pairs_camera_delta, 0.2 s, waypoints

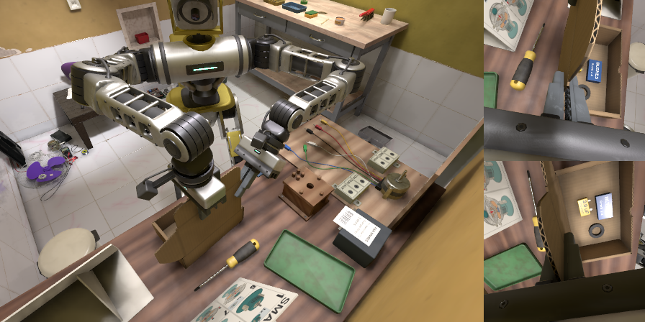R -84 107 534, -1 69 73, -70 -53 48, 2. L -10 71 606, -53 83 16, -69 -53 48, 4. Base. Camera 647, 2 -68 -73

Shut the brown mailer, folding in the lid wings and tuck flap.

R: position x=-3 y=+5 z=+0 rotation rx=+0.5 ry=+0.0 rz=+0.1 grip=+25 | L: position x=+0 y=+1 z=-1 rotation rx=-0.1 ry=-0.3 rz=-0.7 grip=-4 | base forward=+0 left=+0 turn_left=+0.0
